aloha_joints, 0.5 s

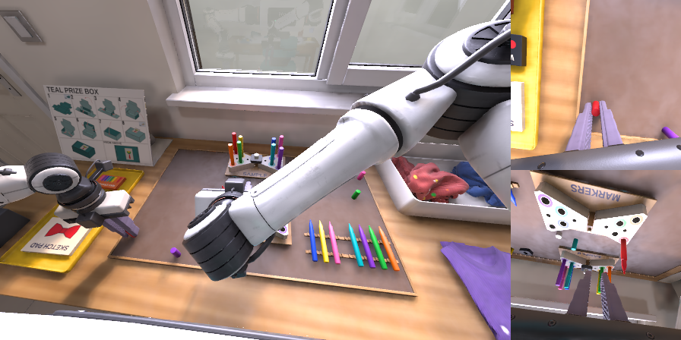R joints 106 -6 -108 119 -128 94 -53, 417 67 171, 77 5 -64, -6 100 1, 18. L joints 107 88 -126 123 80 -74 -129, 323 396 36, 0 0 -100, 25 -97 0, 15. Torso joints 319. Base. Camera 149 8 527, 68 6 -73, 9 -100 0
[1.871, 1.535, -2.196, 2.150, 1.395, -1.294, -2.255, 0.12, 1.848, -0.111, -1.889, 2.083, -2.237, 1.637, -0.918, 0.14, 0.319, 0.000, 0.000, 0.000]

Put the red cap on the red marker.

[1.871, 1.536, -2.196, 2.150, 1.395, -1.294, -2.255, 0.06, 1.837, -0.205, -1.876, 1.876, -2.019, 1.798, -0.752, 0.14, 0.319, 0.000, 0.000, 0.000]
